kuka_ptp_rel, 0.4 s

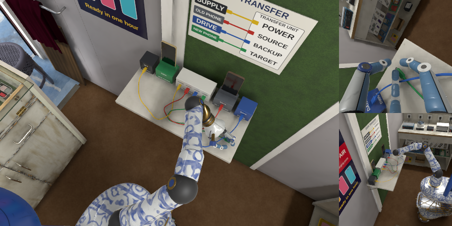R joints 45 42 63 86 99 -98 118, 547 -226 36, -4 -74 -67, 4 67 -74, 23, tips 0 -19 147, 17 10 147, -17 10 147. Torso joints 339. Base. Camera 127 -157 1089, 37 19 -91, 48 -88 1

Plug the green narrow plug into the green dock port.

PTP_REL {A1 -1.54, A2 1.98, A3 -1.18, A4 -3.42, A5 -1.35, A6 0.97, A7 -2.46}
GRIP(23.6)
